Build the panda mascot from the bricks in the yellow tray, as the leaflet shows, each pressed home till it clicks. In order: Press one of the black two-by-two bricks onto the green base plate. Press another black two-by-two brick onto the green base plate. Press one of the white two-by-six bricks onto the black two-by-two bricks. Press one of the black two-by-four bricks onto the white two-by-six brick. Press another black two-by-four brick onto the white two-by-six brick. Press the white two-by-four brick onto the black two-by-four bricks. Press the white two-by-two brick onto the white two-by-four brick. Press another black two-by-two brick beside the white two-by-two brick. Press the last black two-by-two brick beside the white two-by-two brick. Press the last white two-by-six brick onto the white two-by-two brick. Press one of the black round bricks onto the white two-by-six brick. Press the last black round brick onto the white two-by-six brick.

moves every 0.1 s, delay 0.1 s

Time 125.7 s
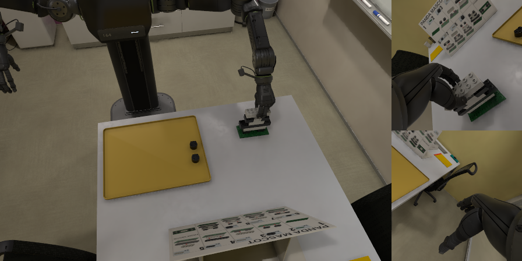C554 R352663417500600500521500402080t513490603i518589604m503590605r489590602l476588586e296630495 L564707423500600501482500598027t513481604i520441605m506441605r492465547l482465543e547648518

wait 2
L501500502
L501501502500501500500
L501502502
L500502501
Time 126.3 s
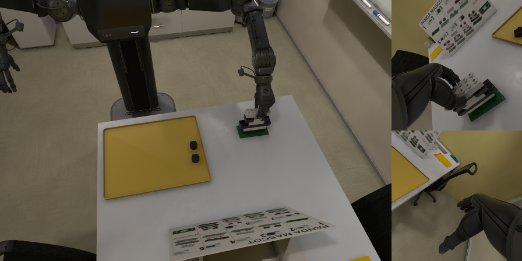C554 R352663417500600500521500402080t513490603i518589604m503590605r489590602l476588586e296630495 L564707424500600501482500598027t513481604i520441605m506441605r492465547l482465543e547648518

L500503501t502485496i499507499r500499500
L500503501
L500503501
L500503501
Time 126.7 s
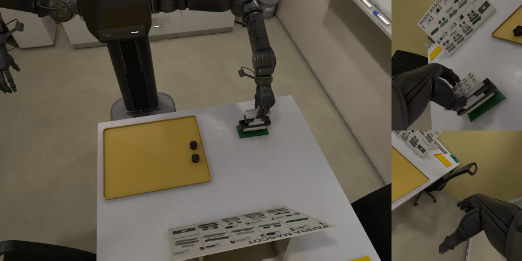C554 R352663417500600500521500402080t513490603i518589604m503590605r489590602l476588586e296630495 L564709424500600501483499599027t513481604i520441605m506441605r492464547l482465543e547648518

L500504501
L499505500
L499505500
L500505501
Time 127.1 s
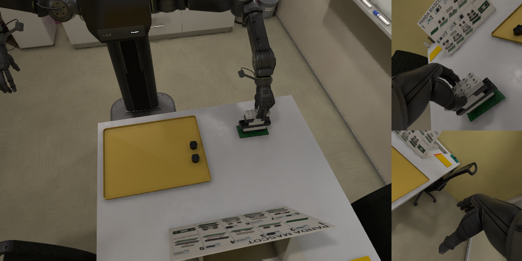C554 R352663417500600500521500402080t513490603i518589604m503590605r489590602l476588586e296630495 L564709424500600500483500599027t513481604i520441605m506442605r492464547l482465543e547649518

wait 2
L500502501t501488498i500505499m499506498
L500501501t500496500i500502500m500502500
L500499501t500501500i500499500m500499500
L500498501t500501500i500498500
